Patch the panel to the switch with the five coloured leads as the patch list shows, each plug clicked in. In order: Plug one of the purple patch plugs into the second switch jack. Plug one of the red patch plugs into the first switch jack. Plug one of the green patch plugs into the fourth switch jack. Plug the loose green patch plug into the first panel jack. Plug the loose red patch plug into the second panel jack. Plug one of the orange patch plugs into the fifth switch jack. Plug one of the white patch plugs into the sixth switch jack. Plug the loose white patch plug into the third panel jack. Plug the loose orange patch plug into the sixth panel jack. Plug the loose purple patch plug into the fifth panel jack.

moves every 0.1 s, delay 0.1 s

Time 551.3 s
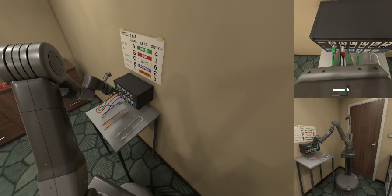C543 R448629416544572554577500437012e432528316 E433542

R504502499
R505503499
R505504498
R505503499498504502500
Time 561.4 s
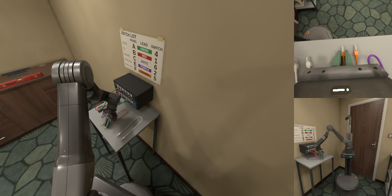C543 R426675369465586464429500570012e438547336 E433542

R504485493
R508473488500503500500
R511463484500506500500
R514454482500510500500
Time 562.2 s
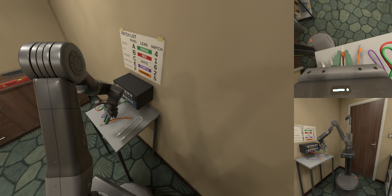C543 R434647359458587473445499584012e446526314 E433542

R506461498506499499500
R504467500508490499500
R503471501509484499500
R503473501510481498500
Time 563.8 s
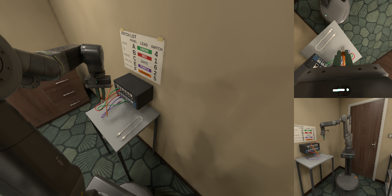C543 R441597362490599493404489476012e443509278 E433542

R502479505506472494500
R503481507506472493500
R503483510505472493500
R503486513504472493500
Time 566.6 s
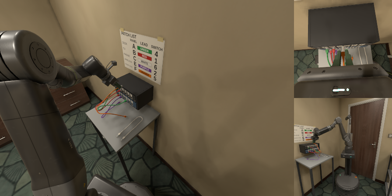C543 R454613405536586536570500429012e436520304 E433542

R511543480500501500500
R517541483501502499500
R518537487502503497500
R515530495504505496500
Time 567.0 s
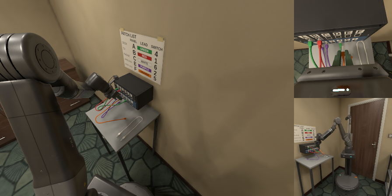C543 R457632397537586535569499428012e436522307 E433542

R510524502504506496500
R508517505503505497500
R507510506503503498500
R505503504
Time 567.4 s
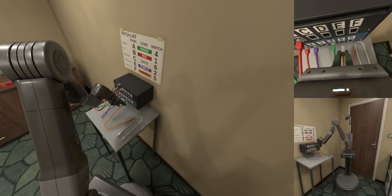C543 R463644397545581536563499422012e437528316 E433542

R503500502
R503499502
R503499502
R503499502
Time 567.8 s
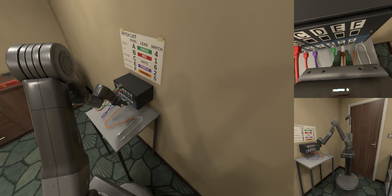C543 R464645399546581537563500422012e438529317 E433542

R503499502
R501501502
R500502502
R500503502
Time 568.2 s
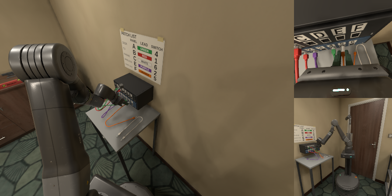C543 R465645400546581537563500422012e438529318 E433542

R499503502
R499502502498497502500
R500502501496494505500
R501501501495492506500
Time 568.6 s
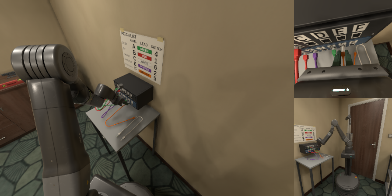C543 R465645400546581536563499423012e438530319 E433542

R501500501496492505500
R501500501498495503500
R502499501499498502500
hold
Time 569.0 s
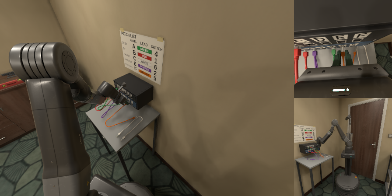C543 R465645400537586535570499429012e440528317 E433542

hold
hold
R502500501
R504500504
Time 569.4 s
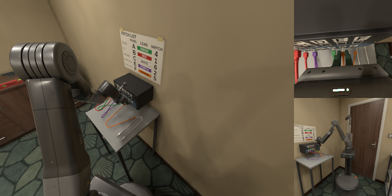C543 R466645400536587535570500429012e440528317 E433542

R505500505
R506500505
R505500505
R505501505
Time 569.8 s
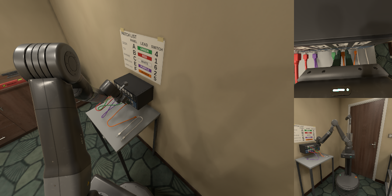C543 R468645402535587534571499429012e441529318 E433542

R505501506
R504501505
R503501504
R501501502
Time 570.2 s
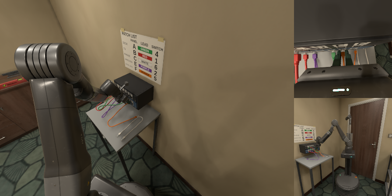C543 R468644402535587534570499429012e442529319 E433542

R500501500
R499501498
R499501498
hold
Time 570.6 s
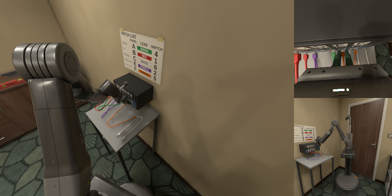C543 R467644401535587535571500429012e441528317 E433542

hold
R499499499500500500500
hold
hold
R499499498
R499499499
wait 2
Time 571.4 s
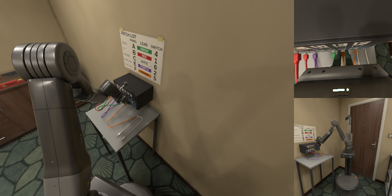C543 R467644401535587535570500429012e441528317 E433542

hold
R499499499500500500510
R499499499500500500509
hold
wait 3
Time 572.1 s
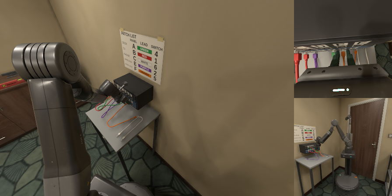C543 R467644401535587535570500429021e441528317 E433542

R500499498
R499496497
R497492495500500500503
R494485492500501500500
R492480490500503501500
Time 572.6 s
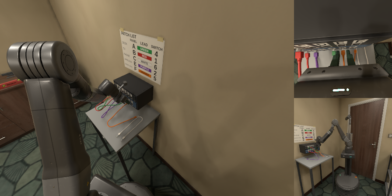C543 R466642400535587535570500429021e440527316 E433542

R491482486500509503500
R491487484501515505500
R491494482501521507500
R491499480501526508500
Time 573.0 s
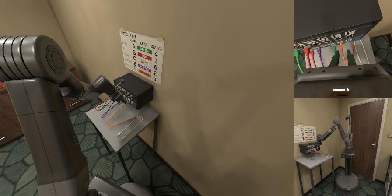C543 R462635394536588530557504418024e439523309 E433542

R491502479501529509500
R494503480501529509500
R499504481500529508500
R503506482500529507500
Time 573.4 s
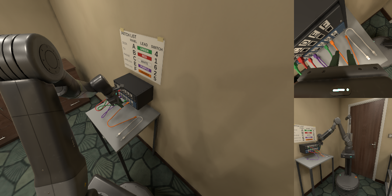C543 R459637386534593516516511402024e437522307 E433542

R506508482500529506500
R508509482499529506500
R507509481499529506500
R505509480499529505500
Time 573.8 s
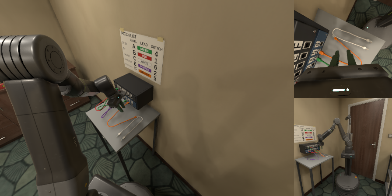C543 R462640378528596501471510405024e439522309 E433542

R503509479499529505500
R502508480498529504500
R502508480497529504500
R502509480497529504500
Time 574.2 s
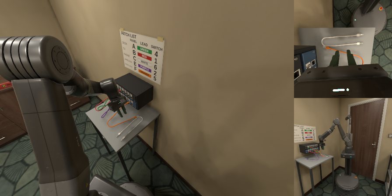C543 R463644370519597489432505427024e441523310 E433542

R502508479497529503500
R502508479496529502500
R502508479495529502500
R502509479495529503500
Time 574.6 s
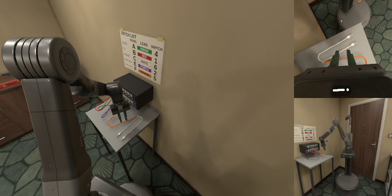C543 R463648361507597477407499464024e444524312 E433542

R501509479494529502500
R501509480494529502500
R501509483493528502500
R502510487492527501500
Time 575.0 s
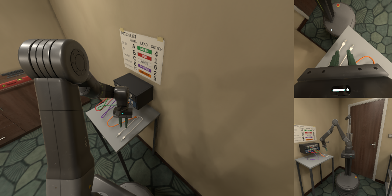C543 R464653352492595469401494508024e449525314 E433542

R502513493492527501500
R502515498491527501500
R502516502491525501500
R501515503492522501500
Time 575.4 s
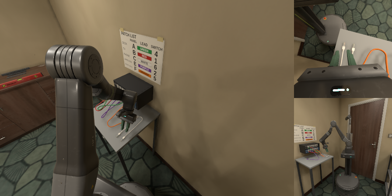C543 R465659350476590463413496549024e455530320 E433542

R500510502494516501500
R500506501497509500500
R500503500499504500500
hold
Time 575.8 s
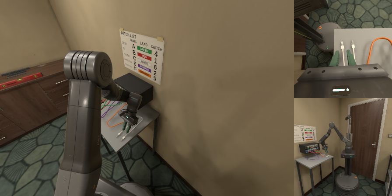C543 R465663351467587462425500566024e460536325 E433542

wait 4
R499499499
hold
hold
R499500499
R498503498
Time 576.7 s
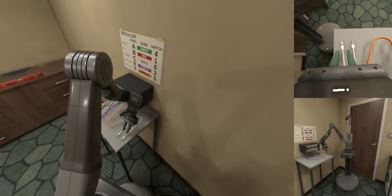C543 R465663351467587463425500566024e460536325 E433542

R497507496500499500500
R495512494
R494515492500498500500
R493517491500498500500
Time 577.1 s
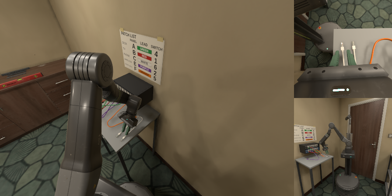C543 R464667349467587462424500565024e460537327 E433542

R493516491
R495513493500499500500
R497509495
R498505497
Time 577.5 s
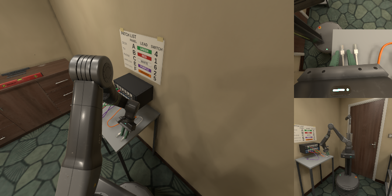C543 R461674346468586461423500563024e459540330 E433542

R498502497
R499501498
hold
R500500500500500500476
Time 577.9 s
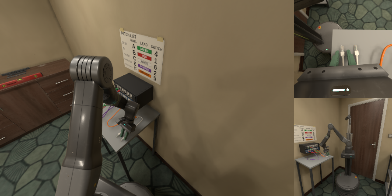C543 R461675346468586461423500563024e458541331 E433542

hold
hold
hold
hold
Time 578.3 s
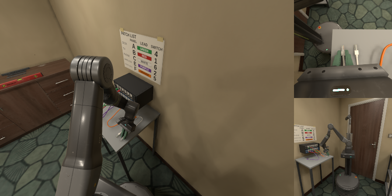C543 R461675346468586461423500563013e458541331 E433542

hold
hold
hold
hold
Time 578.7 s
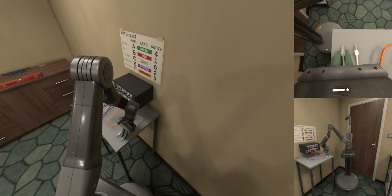C543 R461675346468586461423500563012e458541331 E433542

R499492497500502500500
R498482495500504500500
R498468493500506500500
R499456492500506500500
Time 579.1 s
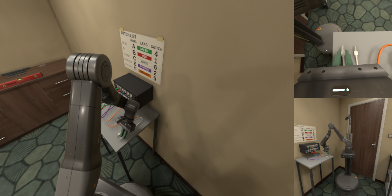C543 R460670344466586462425500566012e458538328 E433542

R499450495501501500500
R500451499503496501500
R500458502505489501500
R501464503507483501500
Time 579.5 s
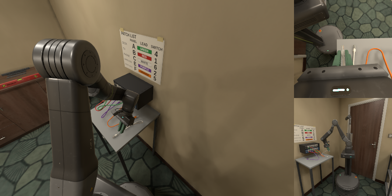C543 R460649344466587465425497566012e457525313 E433542

R500467505509479501500
R501468506509477501500
R501470506509475500500
R501473507510474500500
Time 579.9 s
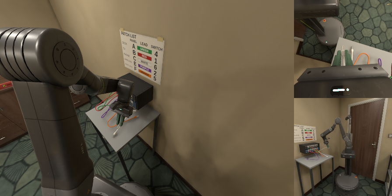C543 R461634346477592468408489537012e452518302 E433542

R501474508510473500500
R502474508510472500500
R501474508509471500500
R501474508508471499500
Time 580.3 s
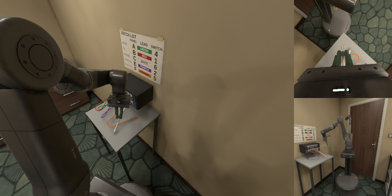C543 R462623350489596475401487493012e449514292 E433542

R501474508508471498500
R501473508507472498500
R501473508506472498500
R501474509506471497500
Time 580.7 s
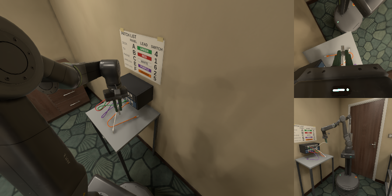C543 R463610354502599484416493446012e446510282 E433542

R501473509506471496500
R501473508505471496500
R501473508504471495500
R501474510504471495500
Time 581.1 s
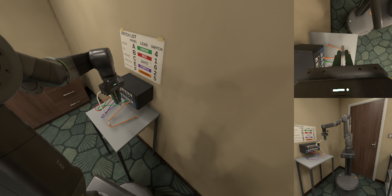C543 R464599358512599494443502418012e446509277 E433542

R501475511504472494500
R501477512503472493500
R500479514502472492500
R500481517502472492500
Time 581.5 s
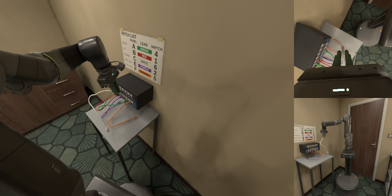C543 R464589364522597506484510402012e445508272 E433542

R500482519502472491500
R500485521502472490500
R501490524501473490500
R503494526500475490500
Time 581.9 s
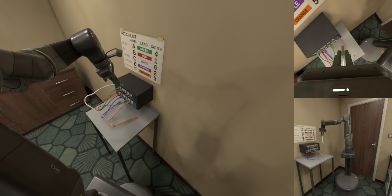C543 R465582373530593519528511405012e444508271 E433542

R505500528501478491500
R508506529501481492500
R511511529501483492500
R513516528500485493500
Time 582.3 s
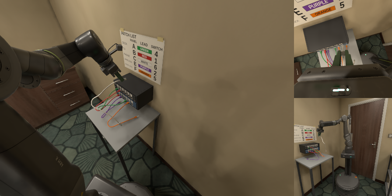C543 R468583386534589530558505419012e444509278 E433542

R515523527500489495500
R518529526501493496500
R517534521
R512536512
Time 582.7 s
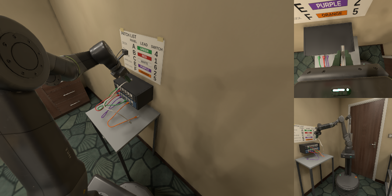C543 R475594398536586535570500428012e444513290 E433542

R497532495500499500500
R481528479
R472528471
R473533472
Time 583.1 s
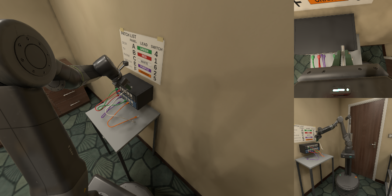C543 R472609395536586536571500429012e444514294 E433542

R481542481
R490549489500501500500
R497549496501502499500
R501544501503503498500
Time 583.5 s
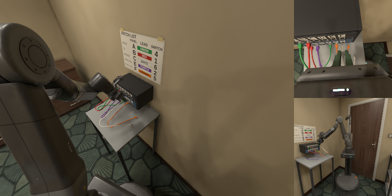C543 R465628388537586535570499428012e441516297 E433542

R505536504504505496500
R506528506504506496500
R506518506504505497500
R507510506503503498500
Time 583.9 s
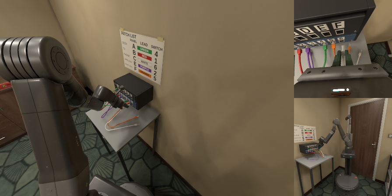C543 R467643390544582536564499423012e440524311 E433542

R506504504
R504500503
R503498502
R503499502
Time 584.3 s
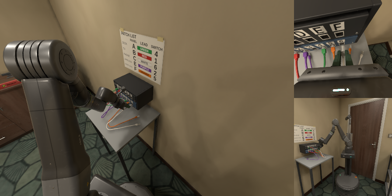C543 R469645392546581537563500422012e441526314 E433542

R503500502
R502500502
R501500502
R499501502
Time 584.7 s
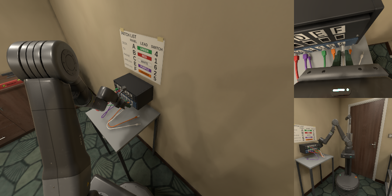C543 R470645393546581537563500422012e442527315 E433542

R499502503
R499503503
R499503502498497502500
R500502502496494505500
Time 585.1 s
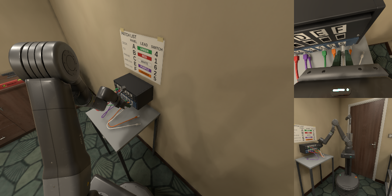C543 R470645394547581537562499422012e441527317 E433542

R501500501496492506500
R501500501496492505500
R502499501497495503500
R502499501
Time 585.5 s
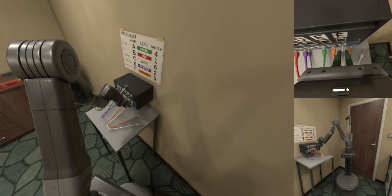C543 R471645394537586535570499428012e443526315 E433542

hold
R500499499
hold
hold
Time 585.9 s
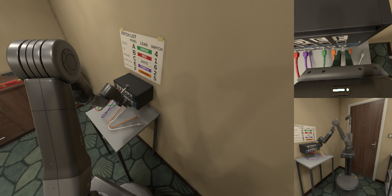C543 R471645394536586535570500429012e443526314 E433542

R502499502
R504499504
R505499505
R505499505
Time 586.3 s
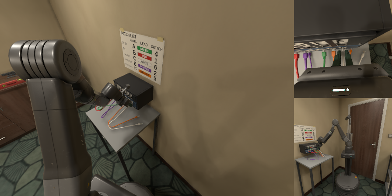C543 R472645395536586535570499429012e444526315 E433542

R504500505
R505500506
hold
R504501505
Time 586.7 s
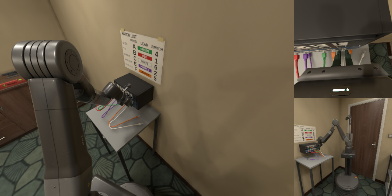C543 R473645396536587534570499429012e445526316 E433542

R502501504
R501501502
R499501500
R498501498
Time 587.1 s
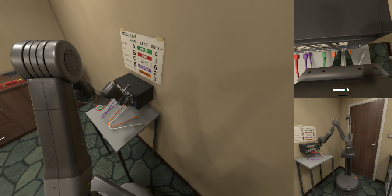C543 R473645396536587535570499429012e444526315 E433542

hold
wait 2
R499499499
hold
hold
